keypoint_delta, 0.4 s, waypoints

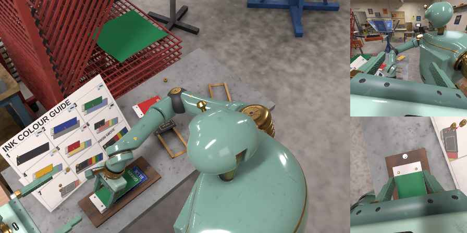R -244 1155 516, -35 89 -30, -67 -2 75, 69. L -255 763 334, 74 7 67, 64 23 -73, 110. Base. Camera 1201, 0 80 60, 100 0 0

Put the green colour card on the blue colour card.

R500505500493500508506501493 L500500500 B500500500
